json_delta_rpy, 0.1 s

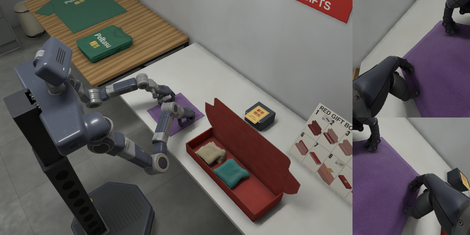R 578 -68 17, 1 0 -100, 98 17 1, 51, tips 15 14 124, 24 80 125, 6 80 125, -10 40 66, -21 39 59. L 579 125 17, 1 -1 -100, -98 18 -1, 51, tips 15 -14 124, 24 -80 125, 6 -80 125, -10 -40 66, -22 -39 60. Base. Camera -72 -1074 1382, 34 58 -74, 82 -57 -7

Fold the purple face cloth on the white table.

{"right": {"position": {"x": 0.2, "y": -0.1, "z": 0.4}, "grip": 0.51, "thumb": {"thumb_x": -0.1, "thumb_y": 2.9, "thumb_z": 0.0}, "index": {"index_x": 0.0, "index_y": -2.6, "index_z": 0.0}, "middle": {"middle_x": 0.0, "middle_y": -2.1, "middle_z": -0.1}}, "left": {"position": {"x": 0.7, "y": 0.0, "z": 0.0}, "grip": 0.51, "thumb": {"thumb_x": -0.4, "thumb_y": -2.6, "thumb_z": 0.5}, "index": {"index_x": 0.6, "index_y": 3.2, "index_z": -0.1}, "middle": {"middle_x": 0.1, "middle_y": 3.0, "middle_z": 0.2}}}
